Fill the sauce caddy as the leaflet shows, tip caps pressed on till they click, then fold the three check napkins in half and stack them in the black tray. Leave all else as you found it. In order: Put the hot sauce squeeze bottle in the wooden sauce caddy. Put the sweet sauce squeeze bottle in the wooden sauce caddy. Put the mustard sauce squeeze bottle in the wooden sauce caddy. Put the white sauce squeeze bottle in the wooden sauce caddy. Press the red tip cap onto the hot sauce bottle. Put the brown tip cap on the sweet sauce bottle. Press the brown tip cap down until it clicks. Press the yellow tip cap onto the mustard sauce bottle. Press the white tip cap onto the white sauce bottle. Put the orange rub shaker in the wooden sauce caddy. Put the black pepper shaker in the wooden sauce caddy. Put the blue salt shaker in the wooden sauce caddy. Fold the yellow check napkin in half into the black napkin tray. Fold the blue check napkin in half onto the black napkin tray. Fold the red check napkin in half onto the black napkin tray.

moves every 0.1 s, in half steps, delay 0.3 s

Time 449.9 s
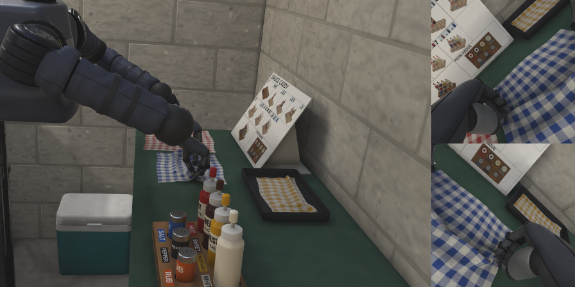C520 R501645594502600501597498523000t515546621i524556625m506551622r489542556l478542551e487580509 L494645646502600499400502498000t514450621i521444625m504447623r487449622l472447609e402572685

R500496500
hold
hold
hold
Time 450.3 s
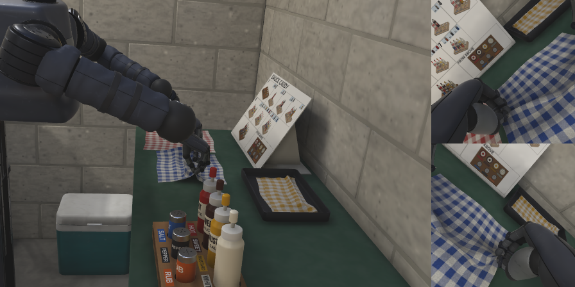C520 R501642594502600501597498523000t515546621i523557624m506551623r489542556l478542551e488579509 L494642646502600500400502498000t514450621i521444625m504447623r487449622l472447609e402570685

hold
L498498499
R500498497 L497498498
hold
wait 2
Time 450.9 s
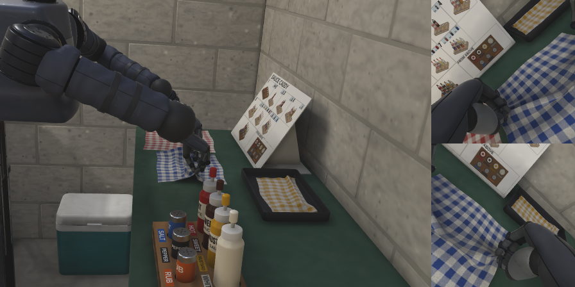C520 R501642594502600501597498523000t515546621i523557624m506551623r489542556l478542551e488579509 L494642646502600499400502498000t514450621i521444625m504447623r487449622l472447609e402570685

R500496500 L500494500
R500490500 L500490500
R500484500 L500484500
R498480499 L498480499
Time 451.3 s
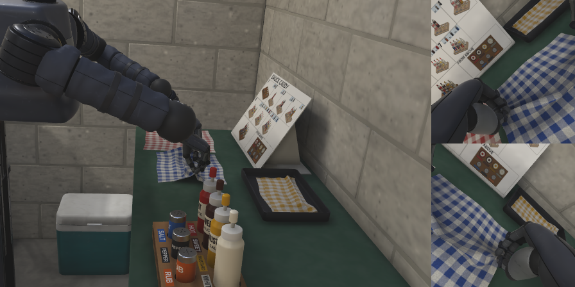C520 R501642594502600501597498523000t515546621i523557624m506551623r489542556l478542551e488579509 L494642646502600499400502498000t514450621i521444625m504447623r487449622l472447609e402570685

R498476499500498500500 L498476499
R498472499 L500472500
R498468499 L500466500501502498500
R498464499501500498500 L497462500
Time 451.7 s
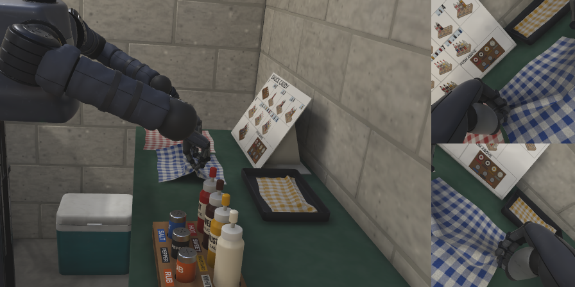C520 R501638594502600501597498524000t515546621i523557624m506551623r489542556l478542551e489578509 L494639646502600499400502498000t514450621i521444625m504447623r487449622l472447609e402568686

R501458498e510474497 L497458498
R500454497498498499500 L500456497
R501452496498498499500 L501452496498502499500
R501452493 L501452496
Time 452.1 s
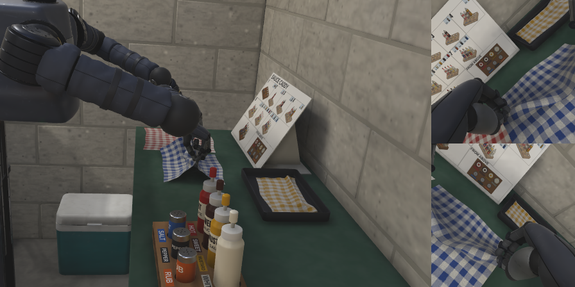C520 R500631594503600501597497524000t515546621i523557624m506551623r489542556l478542551e490575508 L494631646503600500400503499000t514450621i521444625m504447623r487449622l472447609e401564687

R505452491501498498500 L503452492
R503454490 L505452491501502498500
R506456487 L506456487
R508460483501498498500e509472482 L508460483500502497500
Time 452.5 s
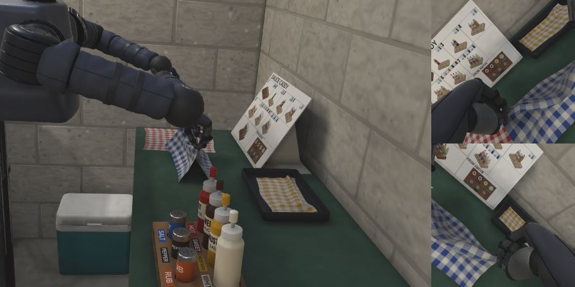C520 R501621593504600501597496525000t515546621i523557624m506551623r489542556l478542551e492569507 L494621645504600499400504500000t514450621i521444625m504447623r487449622l472447609e400560687

R510466477 L511466476498502499500
R514472473 L512472471e522516497
R517480465500498500500 L516478467500502500500e529522495
R521484461 L520484462
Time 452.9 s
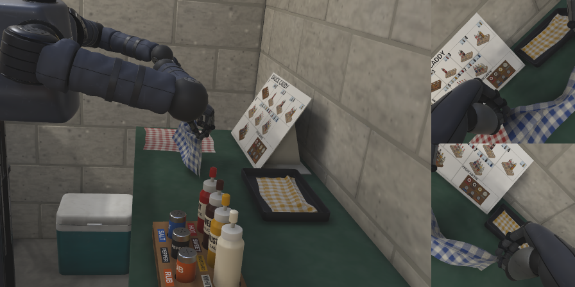C520 R502612590505600502596495527000t515546621i523556624m506551623r489542556l478542551e494564503 L495612642505600500400505501000t514450621i521444625m504447623r487449622l472447609e401559688

R521488458 L521490458
R521492458499498502500 L522490456500502500500
R521494458 L522492456
R522492456500498500500 L522492456
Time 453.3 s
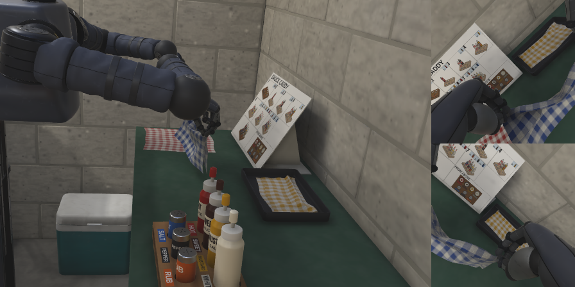C520 R506607582505600502596494528000t515546621i523556624m506551623r489542556l478542551e495561495 L499608635505600499400505502000t514450621i521444625m504447623r487449622l472447609e407564686

R522490456 L522492456500502500500
R522492456 L522492456
R522494459500498500500e493490457 L525494459
R527496460e493484457 L527494460501502498500
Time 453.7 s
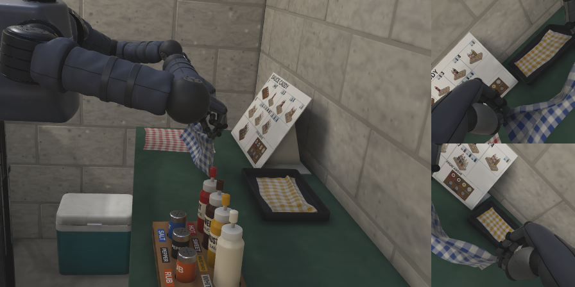C520 R511606573505600502596495529000t515546621i523556624m506551623r489542556l478542551e494560485 L504606625505600499400505503000t514450621i521444625m504447623r487449622l472447609e418572682

R530496462e492488458 L527496463
R531498464 L530498465
R533500465500498500500 L533500465
R534502466 L534500466
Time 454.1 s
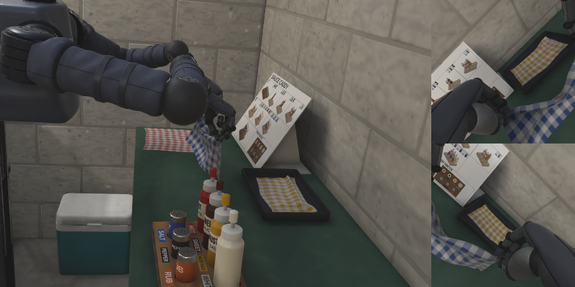C520 R516605564505600502595495530000t515546621i523556624m506551623r489542556l478542551e493558475 L509605616505600500400505505000t514450621i521444625m504447623r487449622l472447609e428578677

R538502469 L538500469500502500500
R536502470 L536502470
R534502473 L534502473
R530500475 L530502475
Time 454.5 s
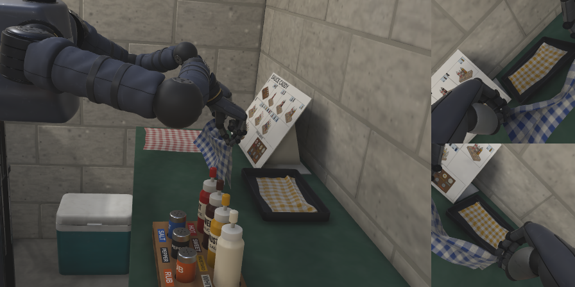C520 R523604557505600502595495531000t515546621i523556624m506551623r489542556l478542551e491557468 L516604609505600500400505505000t514450621i521444625m504447623r487449622l472447609e438582670

R525500479 L525502479
R522500482500498500500 L522500482
R520502485 L520500485
R517500485 L516500487
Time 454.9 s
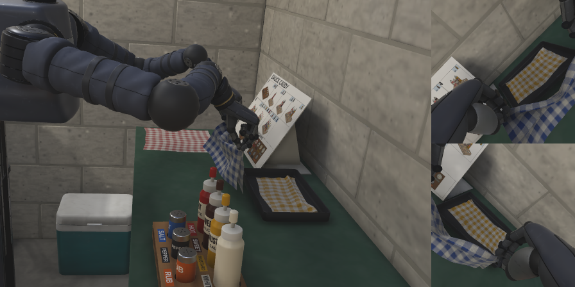C520 R531605551505600502595495531000t515546621i523556624m506551623r489542556l478542551e489557463 L524605603505600500400505506000t514450621i521444625m504447623r487449622l472447609e445583664

R511500489 L511500489
R508500493 L507500491498502499500
R505500497 L505500497
R501500498 L502500501500500500500
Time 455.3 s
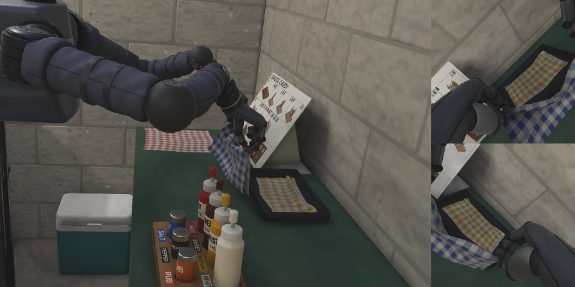C520 R535605548505600502595495532000t515546621i523556624m506551623r489542556l478542551e488557460 L528605600505600500400505506000t514450621i521444625m504447623r487449622l472447609e449584660

hold
hold
hold
hold
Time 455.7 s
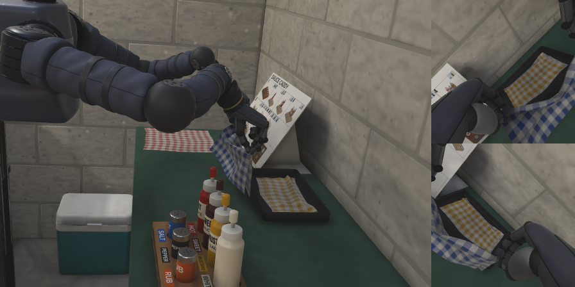C520 R535605547505600502595495532000t515546621i523556624m506551623r489542556l478542551e488557460 L529605600505600499400505506000t514450621i521444625m504447623r487449622l472447609e450584659

hold
hold
R500500497
R502500494
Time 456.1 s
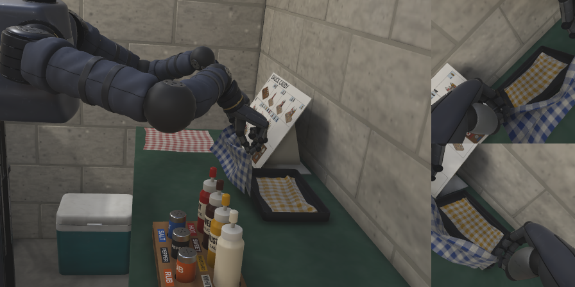C520 R535605547505600502595495532000t515546621i523556624m506551623r489542556l478542551e488557460 L528605599505600499400505506000t514450621i521444625m504447623r487449622l472447609e450584659

R502500491500502500500 L500500500500498500500
R501500488500504500500 L502500501500496500500
R501500488e498492493
R503498490500502500500 L500500503500498500500e500494503
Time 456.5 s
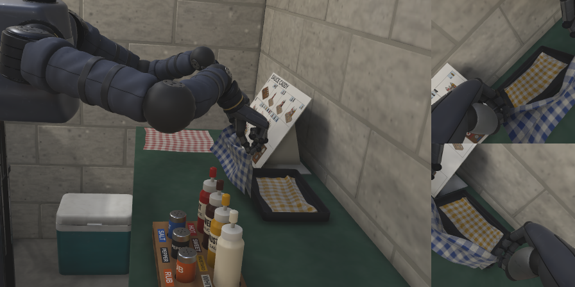C520 R536605546505600502595495532000t515546621i523556624m506551623r489542556l478542551e488557459 L528605600505600499400505506000t514450621i521444625m504447623r487449622l472447609e450584659

R503498490 L500498503500498500500
R502500491500502500500 L500498503500498500500
R501500493 L500500500
hold
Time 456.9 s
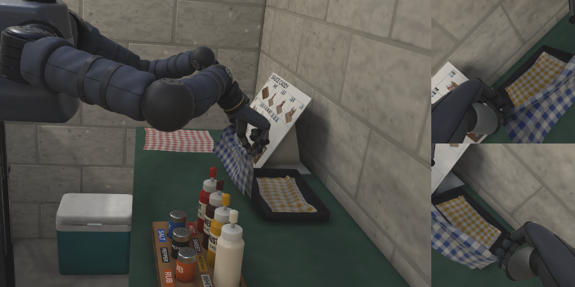C520 R536605544505600502595495530000t515546621i523556624m506551623r489542556l478542551e487556458 L529605600505600499400505504000t514450621i521444625m504447623r487449622l472447609e451584659

hold
hold
hold
hold
